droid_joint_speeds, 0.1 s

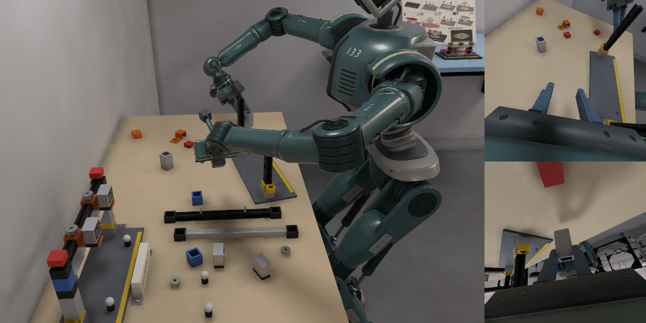R joints 96 54 -122 84 -49 89 51, 379 -294 90, -56 34 -76, -53 -85 0, 29. L joints 89 51 -104 98 -54 39 -54, 503 107 141, 15 -73 -67, -98 -20 0, 44. Torso joints 349. Base. Camera 477 1141 734, -5 -86 -51, -100 6 -1

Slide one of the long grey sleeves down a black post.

[0.29, -0.06, 0.23, -0.22, 0.35, 0.24, 0.56, 1.00, 0.00, 0.00, 0.00, 0.00, 0.00, 0.00, 0.00, 0.60, 0.000, 0.000, 0.000, 0.00]
